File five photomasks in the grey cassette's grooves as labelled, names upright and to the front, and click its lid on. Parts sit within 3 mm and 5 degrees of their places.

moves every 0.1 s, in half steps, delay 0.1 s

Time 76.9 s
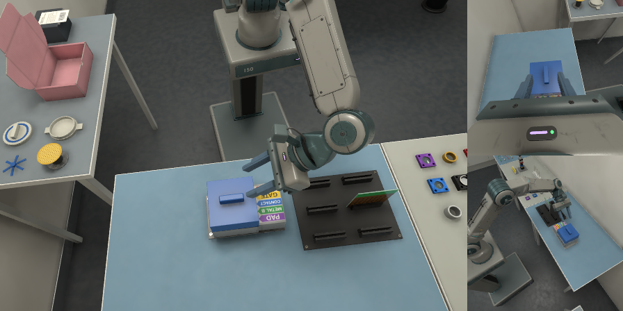C562 R499640308428568490488501599050e519568392

done
